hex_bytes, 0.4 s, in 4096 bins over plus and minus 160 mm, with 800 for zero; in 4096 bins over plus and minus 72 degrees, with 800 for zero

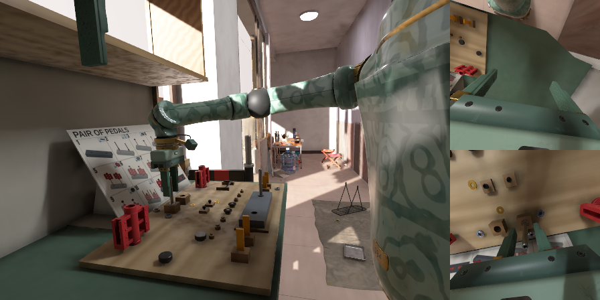R -166 199 678, 0 100 0, -27 0 -96, 36. L -127 -63 163, 0 100 0, -24 0 -97, 110. Base. Camera 1078, -1 13 99, 100 5 0

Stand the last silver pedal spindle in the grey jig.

7F77FF861800800800ACE800800800800800800000800800800
